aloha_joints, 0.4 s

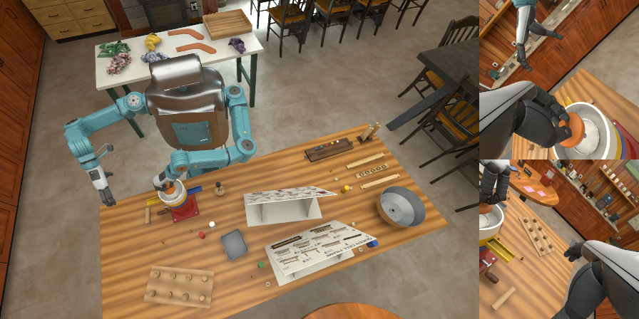R joints 70 71 -38 118 78 -84 26, 470 -328 337, 0 0 -100, 97 26 0, 96, tips 15 -27 114, 21 120 115, 5 121 116. L joints 92 9 -70 88 82 -72 2, 465 -94 311, 0 0 -100, -26 97 0, 7, tips 15 -35 124, 24 -56 125, 6 -58 124. Torso joints 315. Base. Camera 875 220 1233, -49 2 -87, 7 100 -2
[1.598, 0.156, -1.214, 1.532, 1.438, -1.263, 0.031, 0.07, 0.015, -0.035, 0.124, 0.024, -0.056, 0.125, 0.006, -0.058, 0.124, 1.228, 1.240, -0.671, 2.052, 1.358, -1.465, 0.445, 1.00, 0.015, -0.027, 0.114, 0.021, 0.120, 0.115, 0.005, 0.121, 0.116, 0.315, 0.000, 0.000, 0.000]

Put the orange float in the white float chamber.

[1.562, 0.178, -1.239, 1.535, 1.451, -1.212, 0.018, 0.00, 0.015, -0.039, 0.123, 0.023, -0.053, 0.124, 0.006, -0.057, 0.124, 1.228, 1.239, -0.671, 2.051, 1.358, -1.465, 0.445, 1.00, 0.015, -0.027, 0.114, 0.021, 0.120, 0.115, 0.005, 0.121, 0.116, 0.315, 0.000, 0.000, 0.000]
